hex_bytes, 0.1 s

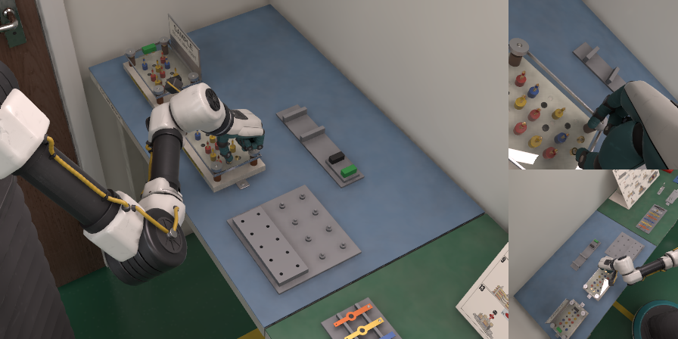R -38 1081 1044, 0 100 0, 76 0 65, 16, tips 15 23 124, 16 65 124, 6 44 74, -10 40 66, -21 39 59. Base. Camera 1145, 0 74 68, 100 1 0

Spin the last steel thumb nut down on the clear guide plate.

7F381C802800800800C398008008007FD811801800800800800800800800800800800800800
